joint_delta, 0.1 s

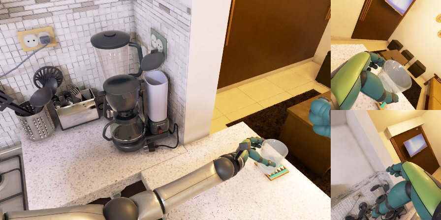R joints 77 33 -8 107 -82 68 -112, 417 -119 612, -21 96 -18, 87 27 40, 96, tips 15 -12 123, 21 106 124, 4 106 125, -13 107 122, -28 104 102. L joints 59 -10 4 32 -41 -18 111, 897 102 90, 77 -54 -33, -58 -82 -2, 85, tips 15 2 125, 21 -98 126, 4 -99 126, -13 -99 122, -28 -94 107. Camera 271 -150 767, 45 62 -64, 81 -59 0

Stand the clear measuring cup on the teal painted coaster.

L500500500500499500500494t500497500i500504500m500504500r500504500l500503501
